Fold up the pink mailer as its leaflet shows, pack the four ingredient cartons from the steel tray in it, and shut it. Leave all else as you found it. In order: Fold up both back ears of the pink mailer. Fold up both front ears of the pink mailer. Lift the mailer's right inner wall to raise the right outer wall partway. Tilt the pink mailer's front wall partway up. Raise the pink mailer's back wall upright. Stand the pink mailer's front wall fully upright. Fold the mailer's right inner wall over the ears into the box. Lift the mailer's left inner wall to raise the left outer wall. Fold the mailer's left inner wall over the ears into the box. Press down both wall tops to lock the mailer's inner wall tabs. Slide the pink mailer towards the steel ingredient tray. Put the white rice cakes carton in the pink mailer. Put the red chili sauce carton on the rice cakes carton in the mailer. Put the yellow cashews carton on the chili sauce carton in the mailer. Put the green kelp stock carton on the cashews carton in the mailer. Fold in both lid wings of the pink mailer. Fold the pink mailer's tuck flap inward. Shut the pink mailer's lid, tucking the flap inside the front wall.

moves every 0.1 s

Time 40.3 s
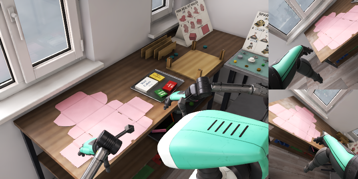C537 R550703469500600499433500574096t515488623i521606624m504606625r487607622l472604602e650671456 L469705408500600501567501426096t515512623i521394624m504394625r487393622l472396602e450689319

hold
B502498501
B507494502
B514488505
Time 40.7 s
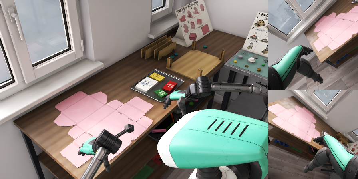C537 R550703470500600500433500574096t515488623i521606624m504606625r487607622l472604602e650671457 L469704408500600501567501426096t515512623i521394624m504394625r487393622l472396602e450689320

B521481508
B527476510
B532471511
R500500501 B536468513
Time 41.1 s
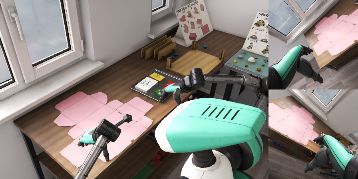C537 R546703486500600500431500572096t515488623i521606624m504606625r487607622l472604602e647671473 L467704422500600501570501428096t515512623i521394624m504394625r487393622l472396602e450689330

B538466514
L500500501 B539466514
B539466514
B538467514
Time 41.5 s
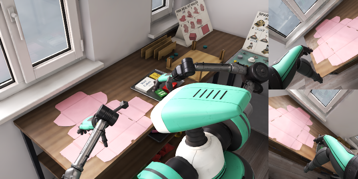C537 R539703506500600499428500569096t515488623i521606624m504606625r487607622l472604602e641671497 L464705439500600500573500431096t515512623i521394624m504394625r487393622l472396602e451689347

B535470513
B530473511
B524478509
B518483506
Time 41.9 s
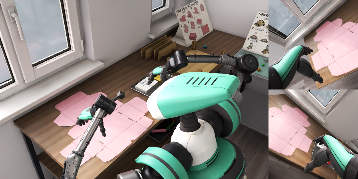C537 R534703521500600499426501567096t515488623i521606624m504606625r487607622l472604602e636671517 L461705452500600500575500434096t515512623i521394624m504394625r487393622l472396602e451689360

B512490504
hold
hold
hold
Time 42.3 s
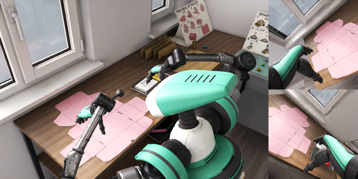C537 R533703523500600499425500567096t515488623i521606624m504606625r487607622l472604602e635671521 L460705453500600500575500434096t515512623i521394624m504394625r487393622l472396602e450689363

hold
hold
hold
hold
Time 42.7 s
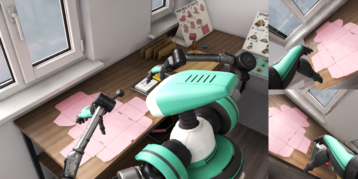C537 R533703523500600499425500567096t515488623i521606624m504606625r487607622l472604602e635671521 L460705454500600500575500434096t515512623i521394624m504394625r487393622l472396602e450689363

hold
hold
R501494499e502491497 L501494499e500500502
R501485499e505479493 L501485499e501497504
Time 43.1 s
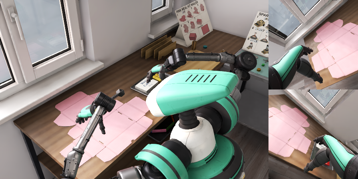C537 R533701523500600499425500567096t515488623i521606624m504606625r487607622l472604602e635670521 L460703453500600500575500434096t515512623i521394624m504394625r487393622l472396602e450689363

R502476498501500501500e506467489 L502476499501500501500e503492505
R502473498e506461488 L502473498e504488505
R501472499e505460489 L502472499e505486505
R500477500e503463491 L500477500e506484502
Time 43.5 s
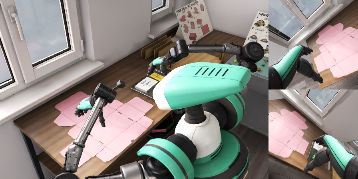C537 R534690523499600500425499567096t515488623i521606624m504606625r487607622l472604602e637655516 L461691453499600501575502434096t515512623i521394624m504394625r487393622l472396602e452685365

R499479501e503464491 L499479501e506483501
R500481500e502467492 L500481500e506483499
R500481499e502469493 L500481500e506484500
R500480500e501469494 L500480500e506485501
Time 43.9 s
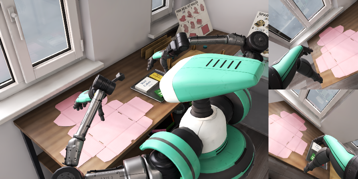C537 R534682523499600500425499567096t515488623i521606624m504606625r487607622l472604602e638641512 L461683453499600501575501434096t515512623i521394624m504394625r487393622l472396602e454678365

R499479501e501468494 L500480500e506484501
R499480501e500468494 L500480500e506485501
R499481500e500468494 L499481501e506487503
R499484500499500500500e499469495 L499485501e506488502
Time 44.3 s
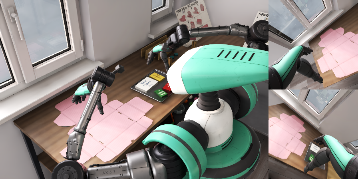C537 R533673523499600500425499567096t515488623i521606624m504606625r487607622l472604602e638627510 L460675453499600501575501434096t515512623i521394624m504394625r487393622l472396602e457671366

R499491501e499475497 L499491501499500499500e506493501
Re499488499 L499498501e503501503
Le501505503
hold
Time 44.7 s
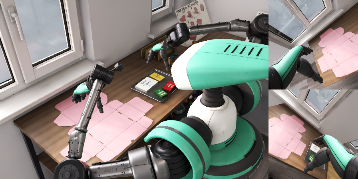C537 R533672523500600499425500567096t515488623i521606624m504606625r487607622l472604602e637621509 L460674453500600500575500434096t515512623i521394624m504394625r487393622l472396602e458671367

hold
hold
R501499499
Li499500500m500510500r500504501
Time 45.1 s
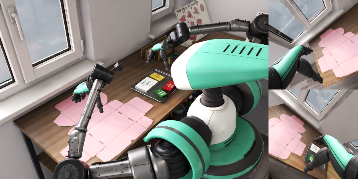C537 R533672523499600499425500567096t515488623i521606624m504606625r487607622l472604602e638621509 L460674453500600500575500434096t515512623i521394624m504394625r488393622l472396602e458671367

Li497500500m500534493r500524499l501512505
Li495500500m501554471r501557481l504543504
Lm502547457r502558455l507562480
Li497500500m502524463r503535451l505548455
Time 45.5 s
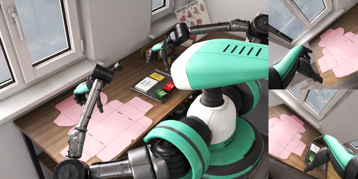C537 R533672523499600499425500567096t515488623i521606624m504606625r487607622l472604602e638621509 L460674453500600500575500434072t515512623i516396624m505453589r489457589l478454594e458671367

Lr501509469l502519458
R500499500 Lm500502493l500501480
Lm500501495r500500498l500498495
Lr500500498l500499497
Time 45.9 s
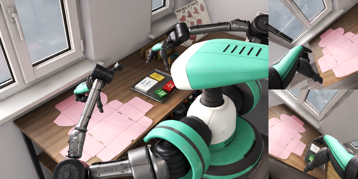C537 R533672523499600499425500567096t515488623i521606624m504606625r487607622l472604602e638621509 L460674453500600500575500434071t515512623i515395624m506457575r490460569l478461562e458671367

Ri499500500m500490500r500497501 Lm500500498r500499497l501500498
Ri497500500m500466493r500476499l501488505 Lr500500498l501500498
Ri495500500m501446471r501442481l505457504 Lr500500498
Ri495500500m502453457r502442455l507438480
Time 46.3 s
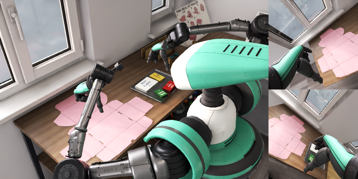C537 R533672523499600499425500567078t515488623i517605624m505557606r488560611l475572608e638621509 L460674453500600500575500434071t515512623i515395624m506457574r490460566l479461560e458671367

Rm501476463r503465451l505452456
Rl502481459
Rm501498493l500499478
Rm501499495l500501493
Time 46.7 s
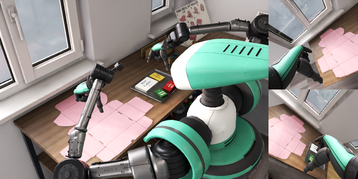C537 R533672523499600499425500567072t515488623i515605624m506544577r490539570l478538562e638621509 L460674453500600500575500434071t515512623i515395624m506457574r490460566l479461560e458671367

Rm500500496r500501496l501501496
hold
Rr500500498
Rr500500499
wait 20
R500499501
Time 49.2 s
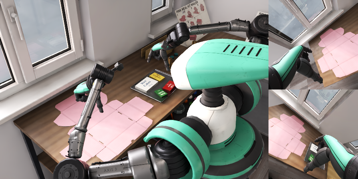C537 R533672523499600499425500567072t515488623i515605624m506544574r490540566l479539559e638621509 L460674453500600500575500434071t515512623i515395624m506457574r490460566l479461560e458671367

R501497506
R503494514500501502500
R506490524500501504500
R509488533500502506500
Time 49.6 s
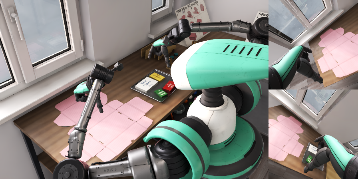C537 R535669530496600499426497567072t515488623i515605624m506544574r490540566l479539559e640624510 L460674453500600500575500434071t515512623i515395624m506457574r490460566l479461560e458671367

R513488540500502507500e516526504
R516491546500502507500e516530504
R518495551500501507500e515537506
R519502554500500507500e512544508
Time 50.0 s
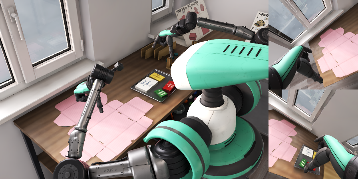C537 R541667550485599499428490569072t515488623i515605624m506544574r490540566l479539559e646637512 L460674453500600500575500434071t515512623i515395624m506457574r490460566l479461560e458671367

R519512554499499507500e506547509
R515523552499497506500e500551511
R507533547499495505500e489553512
R497542540499492503500e481554513
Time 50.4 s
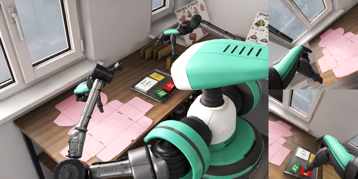C537 R546677570477597495425485565072t515488623i515605624m506544574r490540566l479539559e646658516 L460674453500600500575500434071t515512623i515395624m506457574r490460566l479461560e458671367

R485551531499489502500e472552513
R471554521500486501500e464547512
R461557510501483501500e458543510
R452555500503481500500e453538507
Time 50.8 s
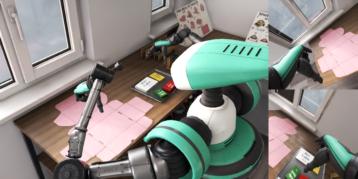C537 R533700577477597490413484546072t515488623i515605624m506544574r490540566l479539559e632679522 L460674454500600500575500434071t515512623i515395624m506457574r490460566l479461560e458671367

R446554491504480500500e451533504
R443550483505479500500
R443546476505479500500
R444539471506479501500
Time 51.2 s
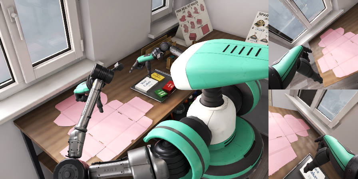C537 R509720569481598489403483517072t515488623i515605624m506544574r490540566l479539559e610691523 L460674454500600500575500434071t515512623i515395624m506457574r490460566l479461560e458671367

R448534468506480501500
R453528468507481501500
R459522470507484501500
R465517473506486501500
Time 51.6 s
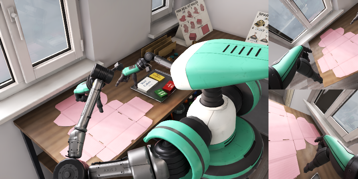C537 R490732557483598494402482489072t515488623i515605624m506544574r490540566l479539559e593696520 L460674453500600500575500434071t515512623i515395624m506457574r490460566l479461560e458671367

R473512477504489500500
R481508483503492500500
R488505489502495501500
R495502495
